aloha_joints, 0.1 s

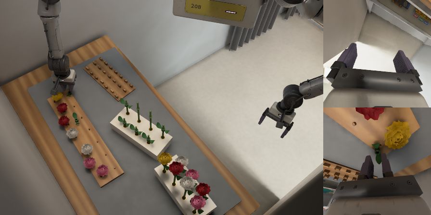R joints 50 76 -122 82 88 -19 0, 220 -605 899, 0 0 -100, 16 -99 0, 23. L joints 46 71 -116 120 5 -39 71, 253 338 956, 31 -14 -94, -42 -91 0, 94. Torso joints 609. Base. Camera 1001 1 2131, -53 -10 -84, -22 98 2
[0.809, 1.242, -2.016, 2.103, 0.079, -0.680, 1.245, 1.00, 0.869, 1.335, -2.130, 1.424, 1.542, -0.324, -0.002, 0.24, 0.609, 0.000, 0.000, 0.000]

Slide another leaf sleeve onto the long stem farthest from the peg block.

[0.809, 1.242, -2.016, 2.102, 0.079, -0.680, 1.244, 1.00, 0.860, 1.326, -2.129, 1.409, 1.556, -0.316, -0.014, 0.24, 0.609, 0.000, 0.000, 0.000]
